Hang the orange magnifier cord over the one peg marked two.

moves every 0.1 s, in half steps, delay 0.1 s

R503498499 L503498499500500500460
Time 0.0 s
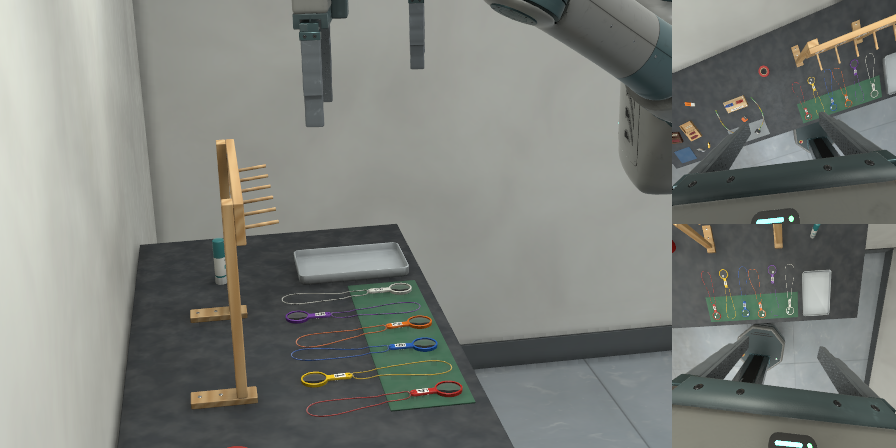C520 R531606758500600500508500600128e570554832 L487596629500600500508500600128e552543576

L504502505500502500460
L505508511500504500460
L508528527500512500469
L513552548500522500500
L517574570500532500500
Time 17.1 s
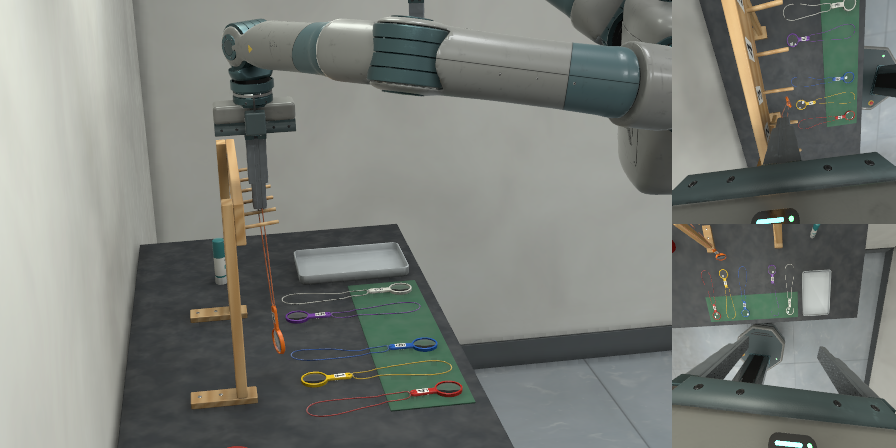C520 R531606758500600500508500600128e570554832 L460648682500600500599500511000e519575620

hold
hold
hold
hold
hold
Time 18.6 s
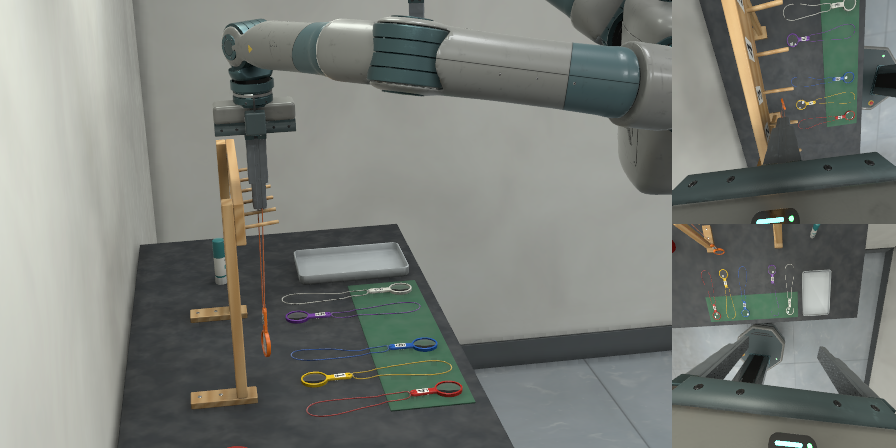C520 R531606758500600500508500600128e570554832 L460648682500600500599500511000e519575620

hold
hold
hold
hold
hold
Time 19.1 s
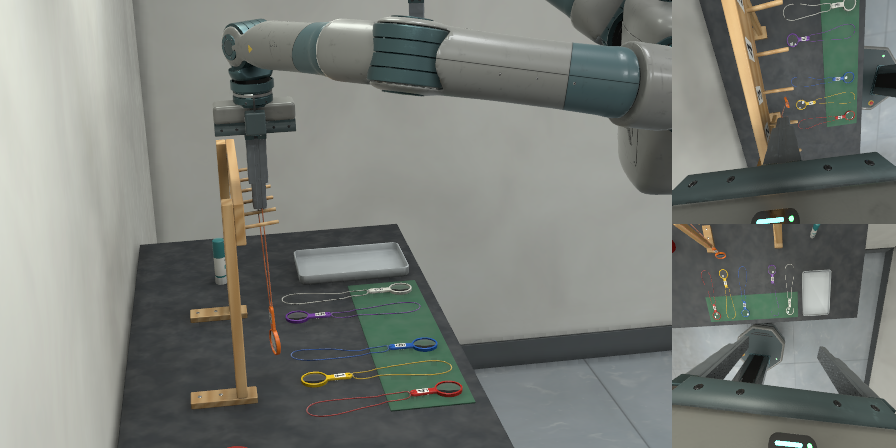C520 R531606758500600500508500600128e570554832 L460648682500600500599500511000e519575620

hold
hold
hold
hold
hold
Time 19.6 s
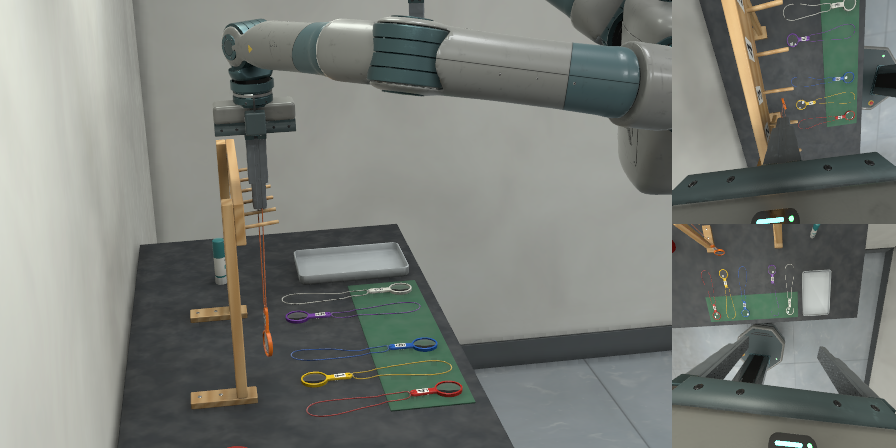C520 R531606758500600500508500600128e570554832 L460648682500600500599500511000e519575620

hold
hold
hold
hold
hold
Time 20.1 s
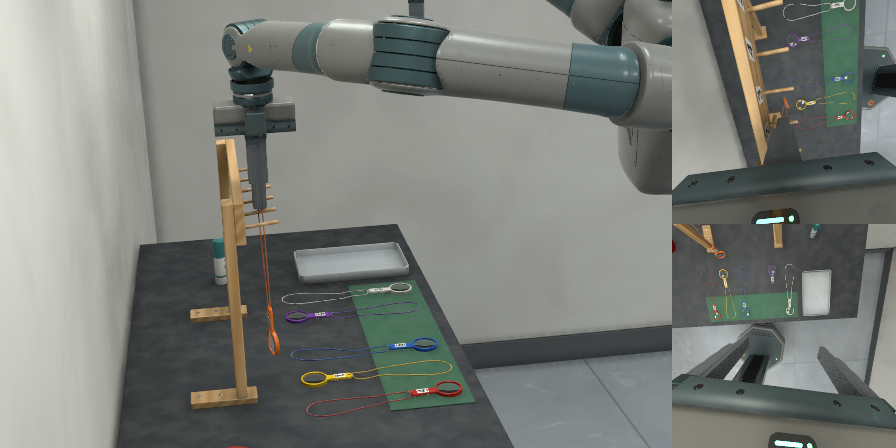C520 R531606758500600500508500600128e570554832 L460648682500600500599500511000e519575620

hold
hold
hold
hold
hold
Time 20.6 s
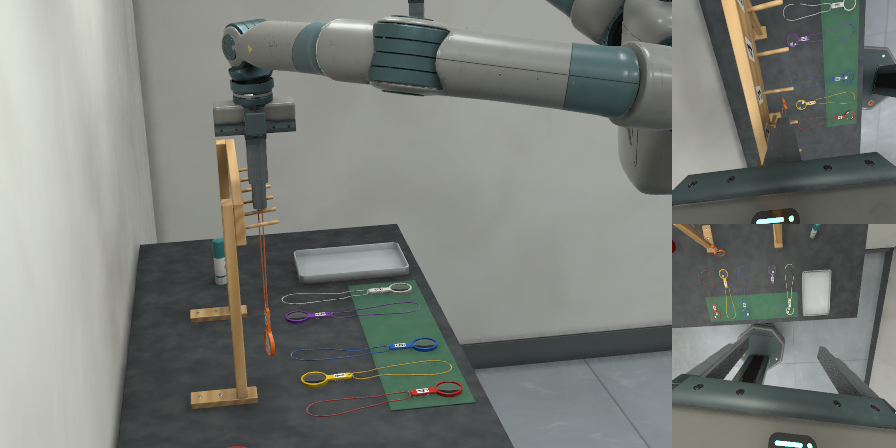C520 R531606758500600500508500600128e570554832 L460648682500600500599500511000e519575620

hold
hold
hold
hold
hold
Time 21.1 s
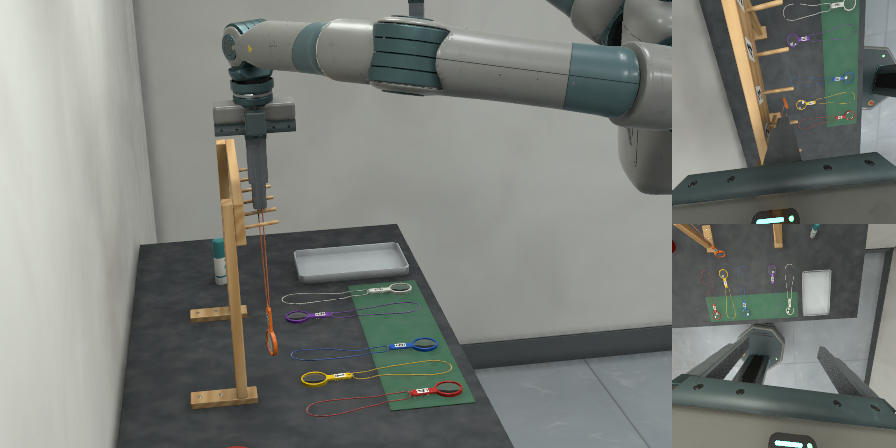C520 R531606758500600500508500600128e570554832 L460648682500600500599500511000e519575620

hold
hold
hold
hold
hold
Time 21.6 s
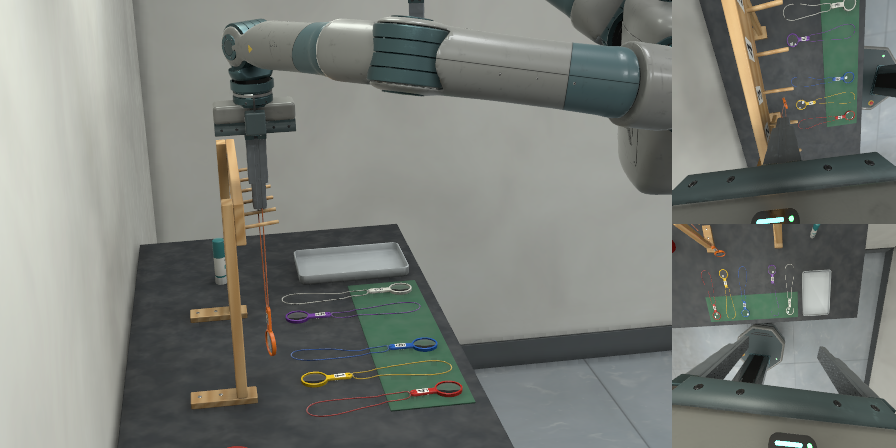C520 R531606758500600500508500600128e570554832 L460648682500600500599500511000e519575620

hold
hold
hold
hold
hold
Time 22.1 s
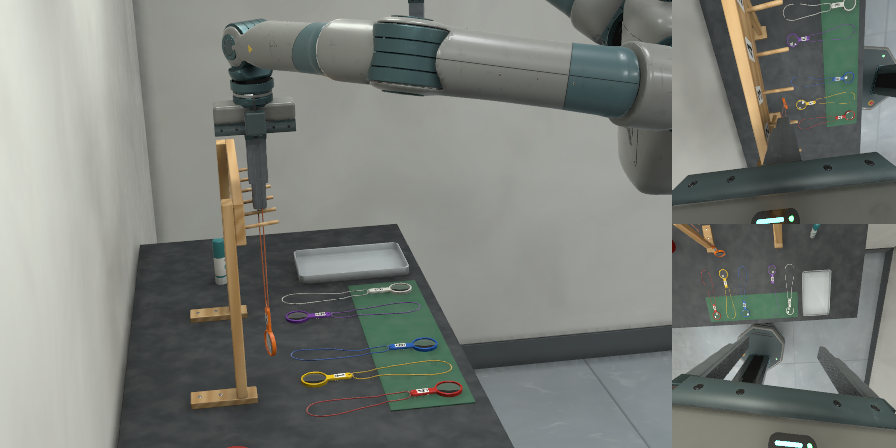C520 R531606758500600500508500600128e570554832 L460648682500600500599500511000e519575620

hold
hold
hold
hold
L504498498500500500513
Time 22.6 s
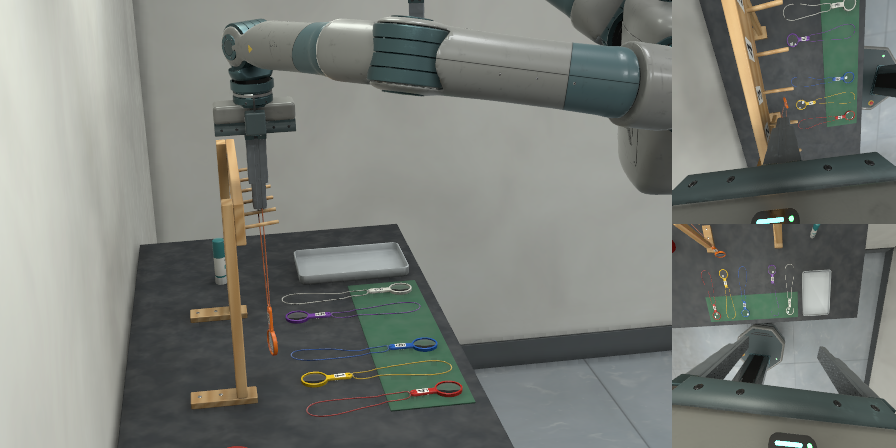C520 R531606758500600500508500600128e570554832 L460648682500600500599500511000e519575620

hold
hold
hold
hold
L503492499
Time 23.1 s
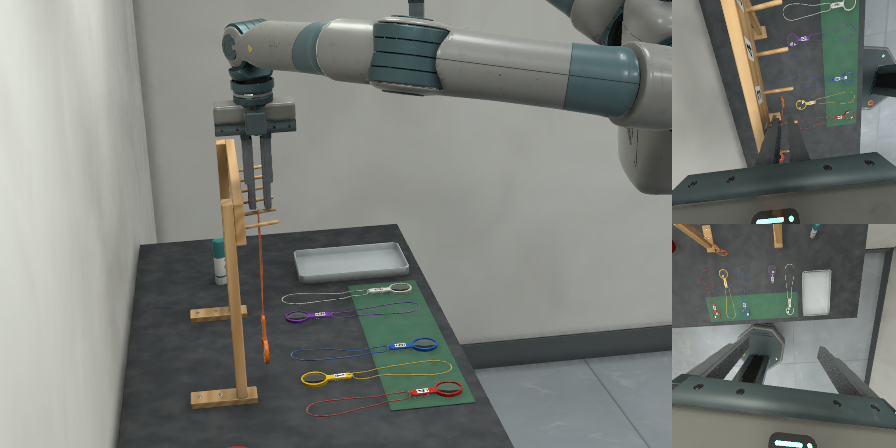C520 R531606758500600500508500600128e570554832 L460648682500600500599500511013e519575620

L504482501
L519458504
L541436504
L571422506e517448475
L596422508e522444464
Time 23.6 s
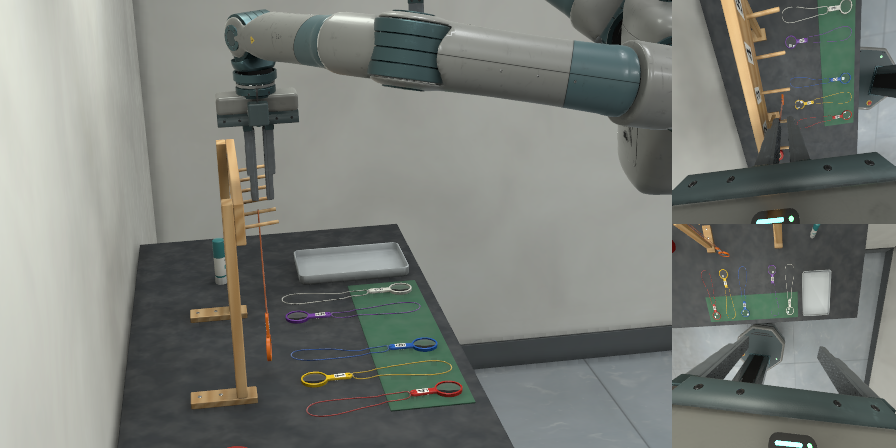C520 R531606758500600500508500600128e570554832 L463641683499600500599501511013e521569617

L610434510e523448463
L611448511e522458464
L592464508e517470475
L564478506
L535488502
